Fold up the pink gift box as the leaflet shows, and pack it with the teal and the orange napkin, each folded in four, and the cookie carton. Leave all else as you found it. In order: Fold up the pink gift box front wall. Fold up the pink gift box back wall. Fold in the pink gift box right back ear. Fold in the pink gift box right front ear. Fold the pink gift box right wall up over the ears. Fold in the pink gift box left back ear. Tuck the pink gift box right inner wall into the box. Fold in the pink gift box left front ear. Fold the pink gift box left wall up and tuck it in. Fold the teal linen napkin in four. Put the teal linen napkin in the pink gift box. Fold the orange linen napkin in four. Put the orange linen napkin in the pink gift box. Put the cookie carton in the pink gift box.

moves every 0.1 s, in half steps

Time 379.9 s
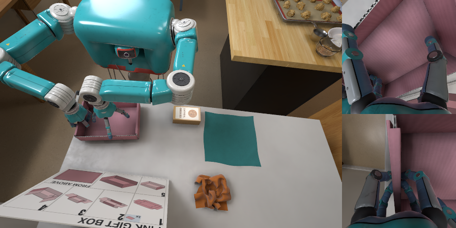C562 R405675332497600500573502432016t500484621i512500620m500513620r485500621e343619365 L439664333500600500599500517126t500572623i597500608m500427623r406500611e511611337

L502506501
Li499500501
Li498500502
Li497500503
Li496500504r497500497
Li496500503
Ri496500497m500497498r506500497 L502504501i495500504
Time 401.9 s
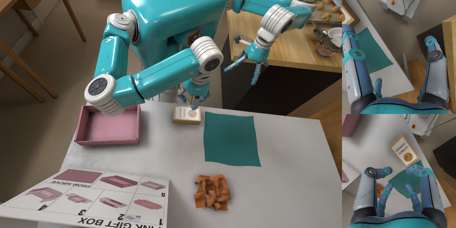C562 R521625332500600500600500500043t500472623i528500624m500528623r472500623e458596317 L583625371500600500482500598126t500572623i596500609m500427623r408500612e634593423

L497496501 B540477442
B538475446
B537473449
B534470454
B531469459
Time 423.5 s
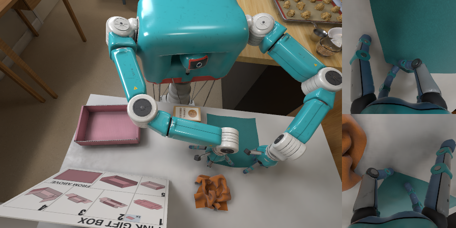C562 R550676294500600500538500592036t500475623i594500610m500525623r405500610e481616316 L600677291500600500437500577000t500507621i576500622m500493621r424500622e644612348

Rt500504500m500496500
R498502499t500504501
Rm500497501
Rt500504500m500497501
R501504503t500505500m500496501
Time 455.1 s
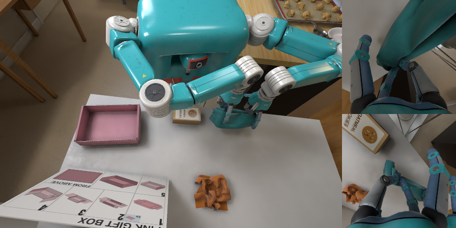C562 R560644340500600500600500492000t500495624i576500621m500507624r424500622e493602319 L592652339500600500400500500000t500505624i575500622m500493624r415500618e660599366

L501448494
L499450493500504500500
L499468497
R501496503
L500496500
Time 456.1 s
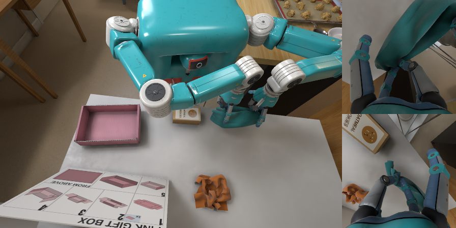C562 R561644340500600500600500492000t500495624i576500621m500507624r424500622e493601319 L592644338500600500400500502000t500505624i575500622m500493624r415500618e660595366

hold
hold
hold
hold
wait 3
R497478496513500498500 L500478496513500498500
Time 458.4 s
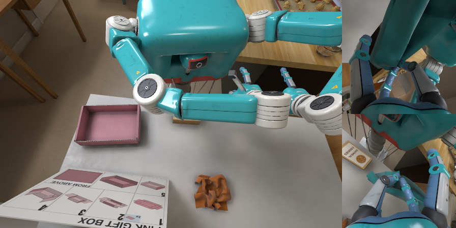C562 R559609332509570570600496491000t500495624i576500621m500507624r425500622e491595318 L592609330509571570401504509000t500505624i575500622m500493624r415500618e631560350

hold
R499498502
hold
hold
hold
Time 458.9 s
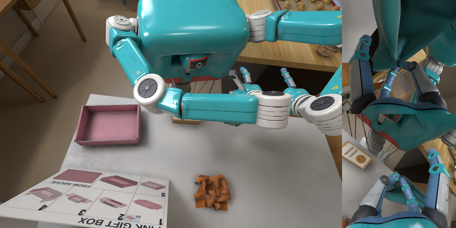C562 R560609332509571570600496491000t500495624i575500621m500507624r425500622e491594318 L592609330509571570401504509000t500505624i575500622m500493624r415500618e631560350

hold
hold
hold
hold
hold
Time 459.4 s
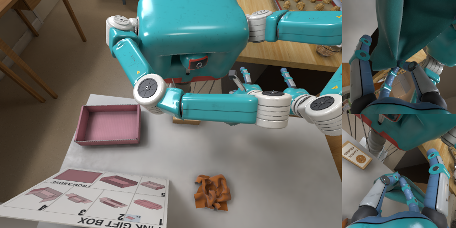C562 R560609332509571570600496491000t500495624i575500621m500507624r425500622e491594318 L592609330509571570401504509000t500505624i575500622m500493624r415500618e631560350

hold
hold
hold
hold
hold
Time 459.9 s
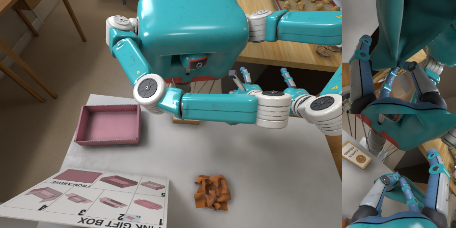C562 R560609332509571570600496491000t500495624i576500621m500507624r425500622e491594318 L592609330509571570401504509000t500505624i575500622m500493624r415500618e631560350

hold
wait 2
Lt500485490i501500500m500521486
Lt500497495i508500496m500508493r496500497
Lt500513499i512500494m500490498r493500495
Lt500520499i515500491m500481499
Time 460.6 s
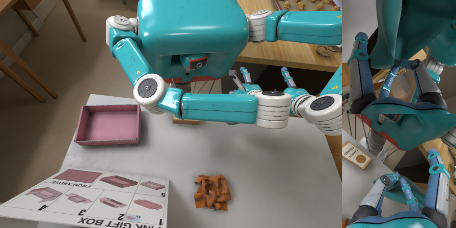C562 R560609332509571570600496491000t500495624i576500621m500507624r425500622e491594318 L592609330509571570401504509001t500507622i581500619m500493622r413500616e631560350

Lt500521500i513500491m500478501
Lt500513500i509500493m500485501r497500497
Lt500505500i507500494m500494500r496500497
Lm500499500
hold
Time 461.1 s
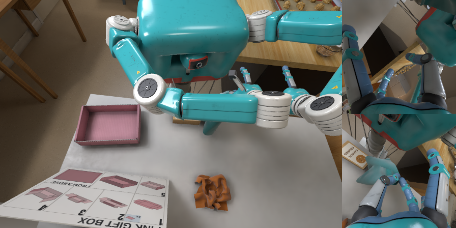C562 R560609332509571570600496491000t500495624i576500621m500507624r425500622e491594318 L592609330509571570401504509041t500527623i596500609m500473623r408500612e631560350

Lt500499500i501500499r497500497
R499494502 L502496501r497500497
R500484500 L512496499r497500497e501496503
R500476500 L520496497r498500498e501492507
R500474500 L523498494e499490506
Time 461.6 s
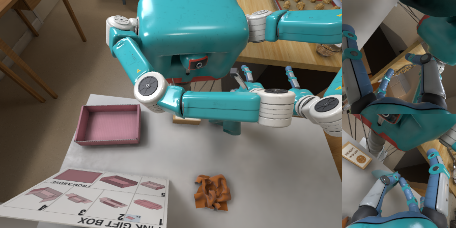C562 R560606332509571570600496491000t500495624i576500621m500507624r425500622e492593319 L595609329509571570400504509040t500527623i596500608m500474623r408500612e631559351

R498474499 L523498494e497490505
R499474497 L521496495r495500496e497490505
R501474498 L521496495e497490505
R500474500 L522498496500500500500e499490506
R498476499 L522498496e498492504
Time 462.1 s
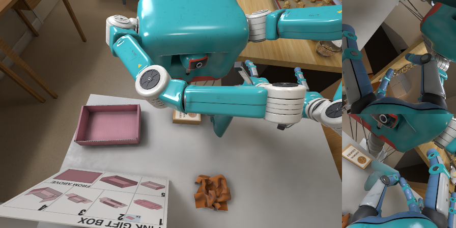C562 R559599331509571570600496491000t500495624i576500621m500507624r425500622e493588320 L601609327509571570400504509040t500527623i596500608m500474623r405500609e630556352

R498476499 L521498495e496492503
R498474499 L521498495e496492503
R500474500 L521496495e496494503
R500478500 L518496496e496496503
R499488502 L510498499e497498501
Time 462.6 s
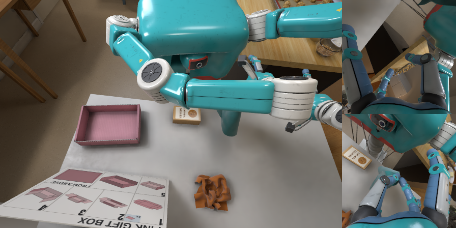C562 R559594330509571570600496491000t500495624i576500621m500507624r425500622e495584322 L606609325509571570400504509040t500527623i596500608m500474623r404500609e630554353

R499494502
hold
hold
hold
hold
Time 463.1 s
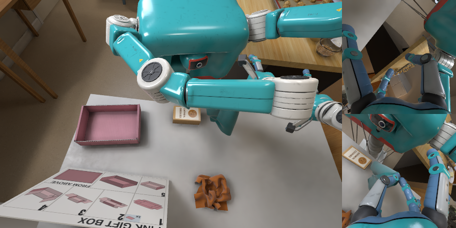C562 R559594330509571570600496491000t500495624i576500621m500507624r425500622e495584322 L606609325509571570401504509040t500527623i596500608m500474623r404500609e629554353

hold
hold
hold
hold
hold
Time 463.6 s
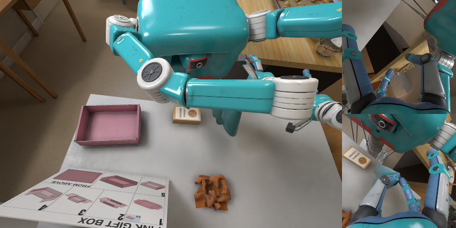C562 R559594330509571570600496491000t500495624i576500621m500507624r425500622e495584322 L606609325509571570401504509040t500527623i596500608m500474623r404500609e629554353

hold
hold
hold
hold
hold
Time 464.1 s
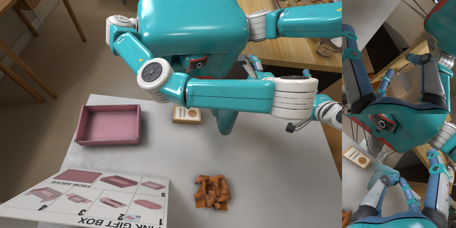C562 R559594330509571570600496491000t500495624i576500621m500507624r425500622e495584322 L606609325509571570401504509040t500527623i596500608m500474623r404500609e630554353

hold
hold
hold
hold
hold
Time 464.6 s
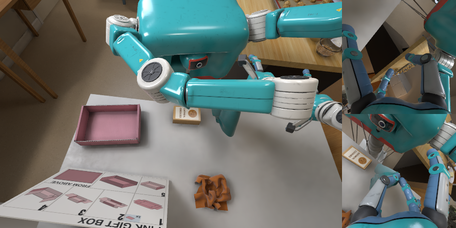C562 R559594330509571570600496491000t500495624i575500621m500507624r425500622e495584322 L606609325509571570401504509040t500527623i596500608m500474623r404500609e630554353

hold
hold
hold
hold
hold
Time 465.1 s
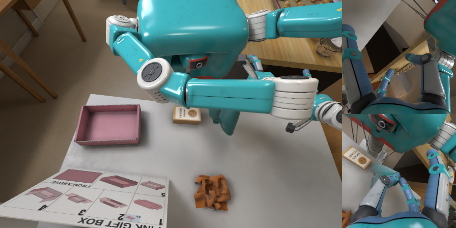C562 R559594330509571570600496491000t500495624i576500621m500507624r425500622e495584322 L606609325509571570401504509040t500527623i596500608m500474623r404500609e630554353

hold
hold
hold
hold
hold
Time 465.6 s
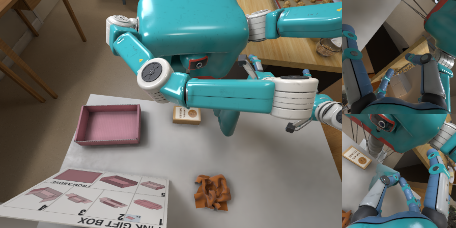C562 R559594330509571570600496491000t500495624i576500621m500507624r425500622e495584322 L606609325509571570401504509040t500527623i596500608m500474623r404500609e630554353

hold
hold
hold
hold
hold
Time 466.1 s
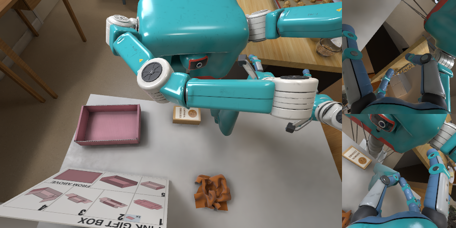C562 R559594330509571570600496491000t500495624i576500621m500507624r425500622e495584322 L606609325509571570401504509040t500527623i596500608m500474623r404500609e630554353

hold
hold
hold
hold
hold
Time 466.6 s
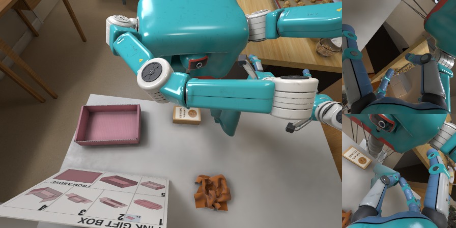C562 R559594330509571570600496491000t500495624i575500621m500507624r425500622e495584322 L606609325509571570401504509040t500527623i596500608m500474623r404500609e630554353

hold
hold
hold
hold
hold
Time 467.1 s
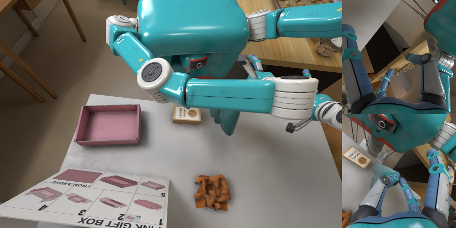C562 R559594330509571570600496491000t500495624i576500621m500507624r425500622e495584322 L606609325509571570401504509040t500527623i596500608m500474623r404500609e630554353

hold
hold
hold
hold
hold
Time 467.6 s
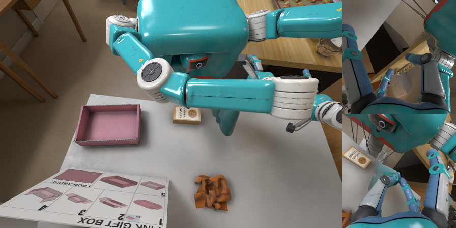C562 R559594330509571570600496491000t500495624i575500621m500507624r425500622e495584322 L606609325509571570401504509040t500527623i596500608m500474623r404500609e630554353

hold
hold
hold
hold
hold
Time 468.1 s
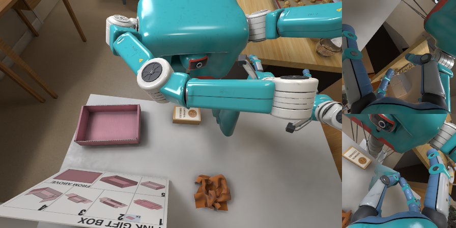C562 R559594330509571570600496491000t500495624i576500621m500507624r425500622e495584322 L606609325509571570401504509040t500527623i596500608m500474623r404500609e630554353

hold
hold
hold
hold
hold
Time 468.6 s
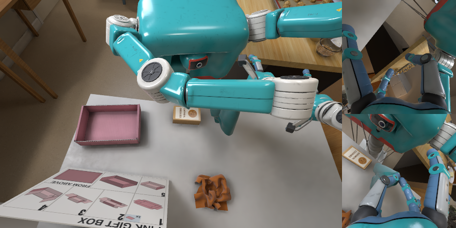C562 R559594330509571570600496491000t500495624i576500621m500507624r425500622e495584322 L606609325509571570401504509040t500527623i596500608m500474623r404500609e630554353

hold
hold
hold
hold
hold
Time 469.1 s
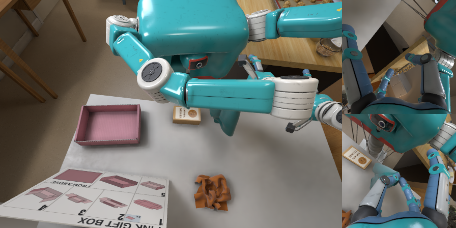C562 R559594330509571570600496491000t500495624i576500621m500507624r425500622e495584322 L606609325509571570401504509040t500527623i596500608m500474623r404500609e630554353

hold
hold
hold
hold
hold
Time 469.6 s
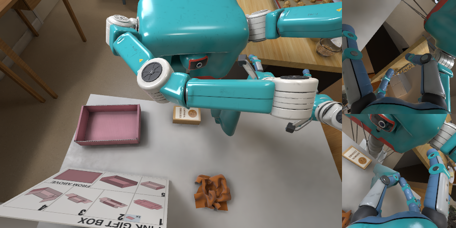C562 R559594330509571570600496491000t500495624i576500621m500507624r425500622e495584322 L606609325509571570401504509040t500527623i596500608m500474623r404500609e630554353

hold
hold
hold
hold
hold
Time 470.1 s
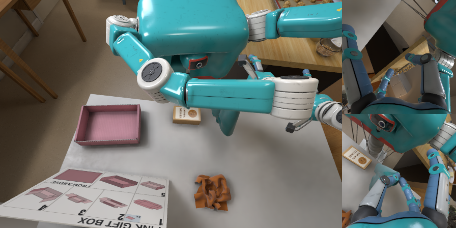C562 R559594330509571570600496491000t500495624i575500621m500507624r425500622e495584322 L606609325509571570401504509040t500527623i596500608m500474623r404500609e630554353

hold
hold
hold
hold
hold
L499504502504488505500
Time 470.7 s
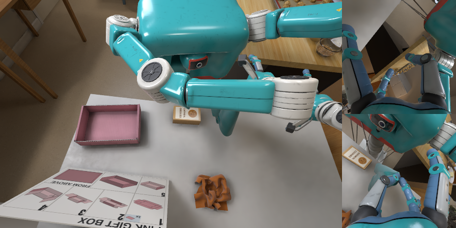C562 R559594330509571570600496491000t500495624i576500621m500507624r425500622e495584322 L606609325509571570400503509040t500527623i596500608m500474623r404500609e630554353

L497510501508474506500
L497514501510468507500
L495514502508468506500
L494514503507470508500
L496514503509470509500
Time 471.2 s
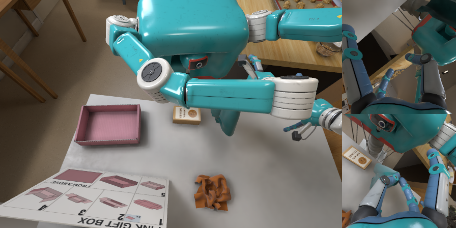C562 R559594330509571570600496491000t500495624i576500621m500507624r425500622e495584322 L605613325483564575402496480040t500527623i596500608m500474623r404500609e634559353

L496514503509470509500e517514502
L495514502508468506500e517510507
L495514502508468506500e520514509
L496516503509470509500
L496514503509470509500
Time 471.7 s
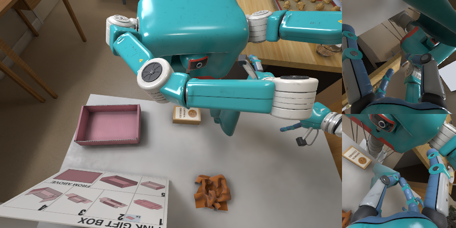C562 R559594330509571570600496491000t500495624i576500621m500507624r425500622e495584322 L603618325457556571412492452040t500527623i596500608m500474623r404500609e639563355

L495514504510468507500e536526517
L495514504507468508500
L496514503507470508500
L495514502510470507500
L494514503510470507500e534526525
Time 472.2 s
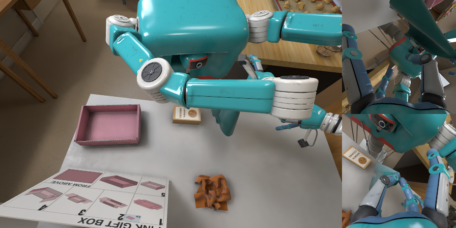C562 R559594330509571570600496491000t500495624i575500621m500507624r425500622e495584322 L601622325434546559430492429040t500527623i596500608m500474623r404500609e647568359

L495514504509468509500
L497514505507468508500
L494514503508470506500
L494514503510470507500
L495516504509470509500
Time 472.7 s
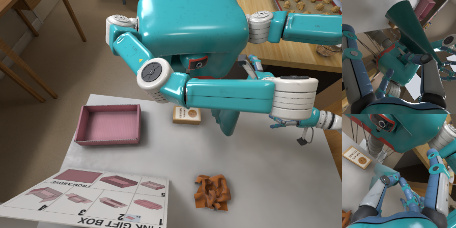C562 R559594330509571570600496491000t500495624i576500621m500507624r425500622e495584322 L599627325416536541454494411040t500527623i596500608m500474623r404500609e655573367

L495514504507468508500
L494514503507468508500e528520537
L493514505509470509500
L495514504510470507500
L495512504508472506500
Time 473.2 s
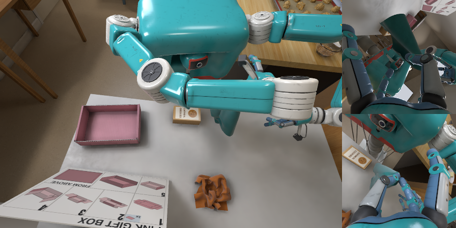C562 R559594330509571570600496491000t500495624i575500621m500507624r425500622e495584322 L598631325405527517482499402040t500527623i596500608m500474623r404500609e661578376

L495506504504482505500
hold
hold
hold
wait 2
L499494502
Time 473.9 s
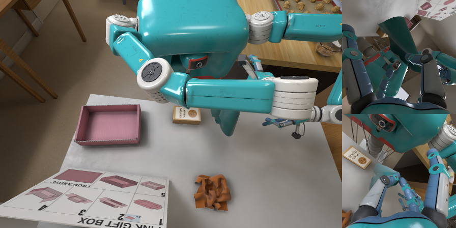C562 R559594330509571570600496491000t500495624i576500621m500507624r425500622e495584322 L597632325404526513487500401040t500527623i596500608m500474623r404500609e663578378

hold
hold
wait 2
R496496498495506502500 L497498501500496500500
R494496494488510501500 L497500501500490500500
R494494494486512501500 L496500500500488500500
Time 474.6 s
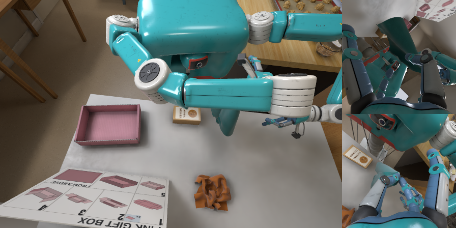C562 R559594329511573567599496487000t500495624i575500621m500507624r425500622e493583321 L597632325404526510490500400040t500527623i596500608m500474623r404500609e663578380

R493494496486514504500 L496500500500490500500
R494494494486516504500 L496500500500490500500
R492496494487516502500 L496500498500490500500
R494496494487518502500 L496500498500490500500
R494496494486520504500 L496500500500490500500
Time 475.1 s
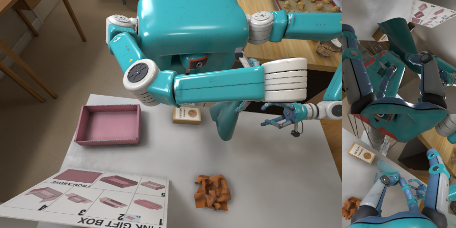C562 R557594327518581555596497473000t500495624i575500621m500507624r425500622e486582318 L596633324403526501500501400040t500527623i596500608m500474623r404500609e664579382

R494496494486520504500 L496500500498490499500
R493494496488520505500 L496500500498490499500
R493496496488522505500 L496500500500490500500
R494496494487522507500 L496500500500490500500
R494496494487522507500 L496500500500490500500
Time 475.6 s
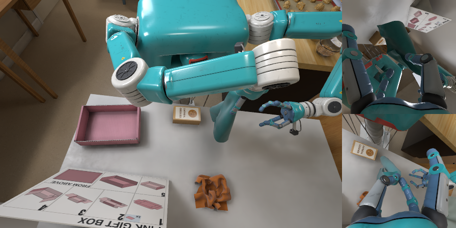C562 R556594325523588542590497457000t500495624i575500621m500507624r425500622e481579316 L595634323404526492508500400040t500527623i596500608m500474623r404500609e665579385

R494494494489524508500 L496500500500490500500
R494496494489524508500 L496500500500490500500
R494496494489524508500 L495498497500490500500
R493496496491524509500 L494500499500490500500
R494494494490524510500e492474507 L496500500500490500500
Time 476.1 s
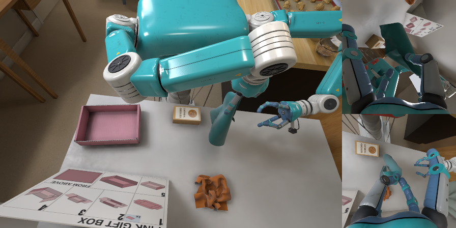C562 R554594323524593528579498438000t500495624i576500621m500507624r425500622e477575316 L594635322405526483517500402040t500527623i596500608m500474623r404500609e666579388

R494496494490526510500 L496500500500490500500
R496496495490526510500 L496500498500488500500
R494496494491526509500 L496500498500488500500
R494496494493526510500 L496500500500490500500
R494496494493528512500 L496500500498490499500
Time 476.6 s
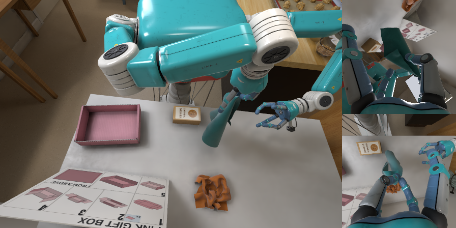C562 R553594320520597513560499420000t500495624i576500621m500507624r425500622e476569318 L593636322407526473528501404040t500527623i596500608m500474623r404500609e667580391

R494496494493528512500 L496498500500490500500
R496496495493526512500 L496500500500490500500
R494496494493528512500 L496500500500490500500
R496496495493528512500 L496500498500490500500
R496496495495528513500 L496500500500490500500
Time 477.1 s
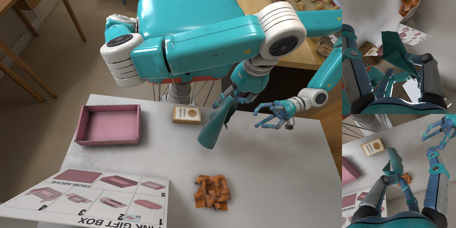C562 R551594318510599503537499407000t500495624i576500621m500507624r425500622e478565321 L592637321410526464537500407040t500527623i596500608m500474623r404500609e667581393

R495496493497530514500 L494500499500490500500
R495496493498530512500 L495498497497490501500
R494496494497530510500 L495498497497490501500
R494498494499530506500 L496500500500490500500
R495498493501530503500
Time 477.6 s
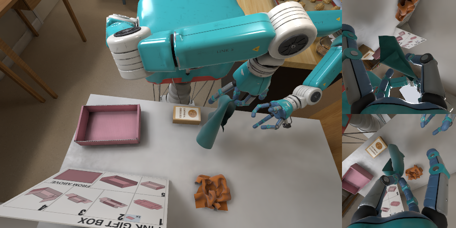C562 R550594316501600500512500401000t500495624i576500621m500507624r425500622e481562323 L590638320414525457545500411040t500527623i596500608m500474623r404500609e668582394

R495496493500530500500e496490503
R494496494500530500500
R494496494500532500500
R493496492500532500500
R493496492500532500500
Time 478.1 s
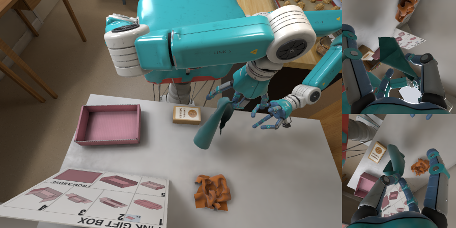C562 R548594313500600500480500402000t500495624i576500621m500507624r425500622e480561324 L590638320414526456546500411040t500527623i596500608m500474623r404500609e668582394

R494496494500532500500
R494496494498532499500
R494496494498532499500
R494496494500532500500
R495496493500532500500
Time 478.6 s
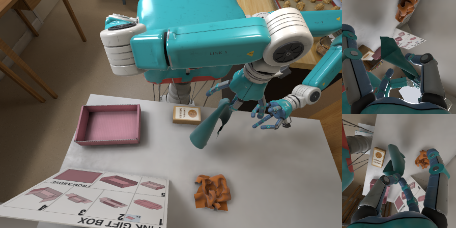C562 R546594312500600500455500411000t500495624i576500621m500507624r425500622e478560323 L590638320414526456546500411040t500527623i596500608m500474623r404500609e668582394

R493496492500534500500
R492496494500534500500
R494496494500534500500e495490504
R495496493500534500500
R495496493500534500500
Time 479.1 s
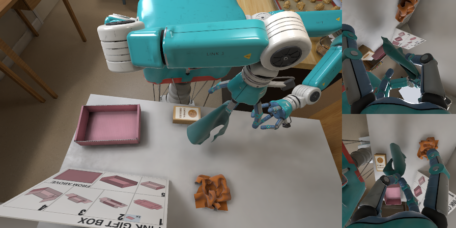C562 R545594309500600500427500432000t500495624i576500621m500507624r425500622e477558324 L590638320414526456546500411040t500527623i596500608m500474623r404500609e668582394

R494496494500534500500
R494496494500534500500
R494496494500534500500
R493496492500534500500
R493496492500536500500
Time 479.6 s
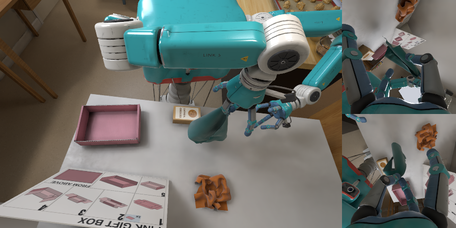C562 R543594307500600500410500456000t500495624i575500621m500507624r425500622e476557324 L590638320414526456546500411040t500527623i596500608m500474623r404500609e668582394

R495496493500536500500
R494496494500536500500e497488505
R494496494498534499500e495482509
R495496497498520499500e497488505
hold
